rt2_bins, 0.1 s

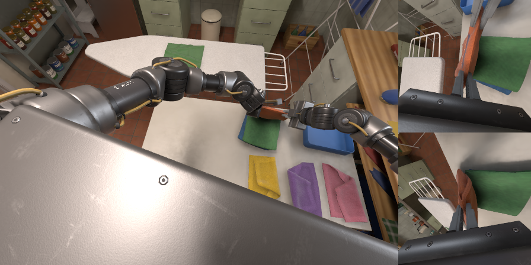R 644 -196 951, 50 34 -80, -84 -5 -55, 8. L 637 -73 954, 54 -28 -80, -84 -6 -54, 7. Base. Camera 108 22 1619, 41 16 -90, 36 -93 0

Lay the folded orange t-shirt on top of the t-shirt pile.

0 122 128 122 129 126 128 237 122 128 122 128 126 129 245 128 128 128
